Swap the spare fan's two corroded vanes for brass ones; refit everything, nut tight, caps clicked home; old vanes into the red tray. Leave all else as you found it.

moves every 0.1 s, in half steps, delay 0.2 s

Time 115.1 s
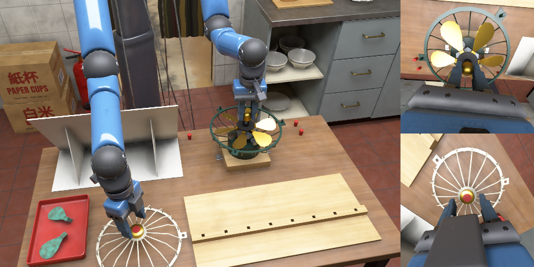C542 R452708386512599495460500408056e426636466 L532686472500600500400500494027e511647547

hold
hold
L499498502
hold
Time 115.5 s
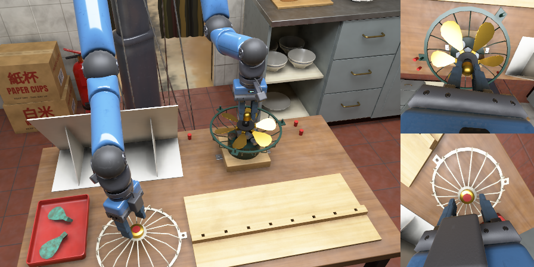C542 R452708386513599495460500408056e426636466 L532686472500600500400500494027e511647547

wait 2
L500506500
L502514501
L500518503
L499516502499500502500
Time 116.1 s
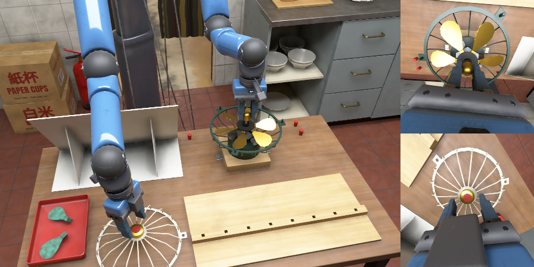C542 R452708386513599495460500408056e426636466 L532687472500600500400500494027e510647547

L500508500
hold
L500500500
hold
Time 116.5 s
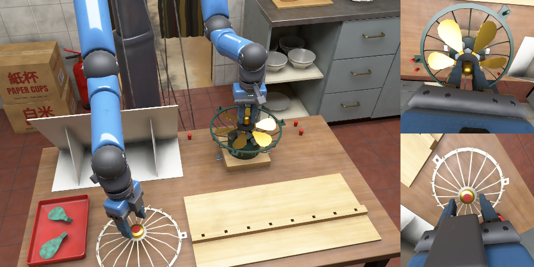C542 R452708386513599495460500408056e426636466 L532690472500600500400500494027e510648547

L500500500500508500500
L500500500500548500500
L500500500500594500500
L500500500500614500500
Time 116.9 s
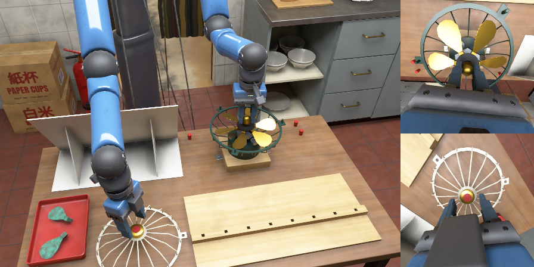C542 R452708386513599495460500408056e426636466 L532690472500600500401500510027e510648547

L500500500499618502500
L500500500499618502500
L500500500499616502500
L500500500500616500500
